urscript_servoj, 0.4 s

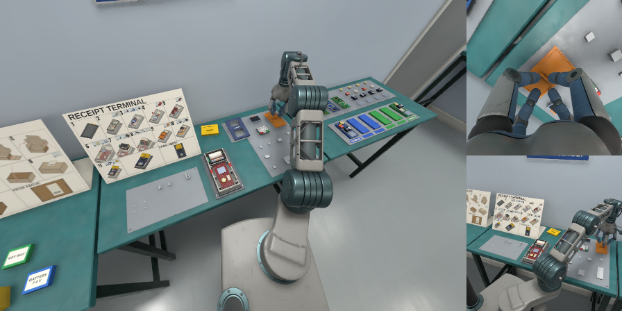R joints 25 -18 50 48 -1 82 -118, 720 -128 59, 0 0 -100, -39 92 0, 29, tips 0 -24 158, 23 0 158, 0 24 158, -24 0 158. Torso joints 476. Base. Camera 13 158 636, 59 -4 -81, -6 -100 0
servoj([0.4361, -0.3190, 0.8704, 0.8451, -0.0217, 1.4261, -2.0618])
rq_move(209)
set_thumb([0.000, -0.024, 0.158])
set_index([0.023, 0.000, 0.158])
set_middle([0.000, 0.024, 0.158])
set_ring([-0.024, 0.000, 0.158])
set_torso([0.476])
set_base([0.000, 0.000, 0.0000])

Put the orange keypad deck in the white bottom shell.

servoj([0.4555, -0.3498, 0.8691, 0.9165, -0.0141, 1.3556, -2.0583])
set_ring([-0.023, 0.000, 0.158])
set_base([0.000, 0.000, 0.0003])
